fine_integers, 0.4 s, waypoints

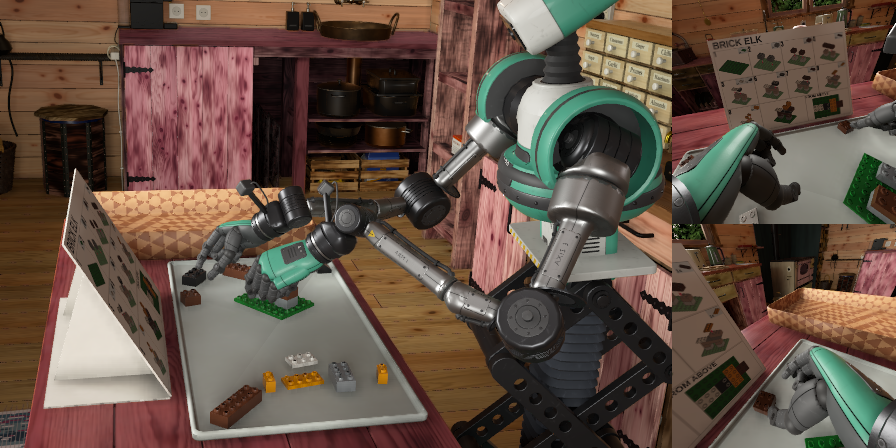R 671 -110 72, 57 27 -77, 44 -90 1, 29, tips 15 17 124, 15 77 125, 7 44 75, -10 40 66, -21 39 59. L 549 84 107, 18 -46 -87, -95 -30 -4, 29, tips 15 -16 124, 15 -77 125, 6 -43 74, -10 -40 66, -22 -39 59. Base. Camera 556 1507 711, -8 -95 -32, -100 7 4
67142,-11039,7230,-27565,-6441,-9862,2870,1523,1665,12401,1507,7679,12550,653,4390,7456,-974,3999,6581,-2104,3910,5940,54882,8369,10667,22460,-16748,6336,2890,1531,-1646,12432,1502,-7728,12520,629,-4344,7446,-980,-4030,6576,-2175,-3929,5926,0,0,0

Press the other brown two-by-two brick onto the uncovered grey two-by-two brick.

68183,-9766,5401,-27730,-6011,-10020,2839,1506,1672,12439,1502,7694,12551,654,4391,7466,-976,4001,6555,-2123,3916,5925,57797,21113,9491,18370,-21230,4519,2896,1551,-1627,12432,1498,-7684,12523,629,-4392,7418,-981,-4045,6573,-2157,-3931,5937,7,5,1
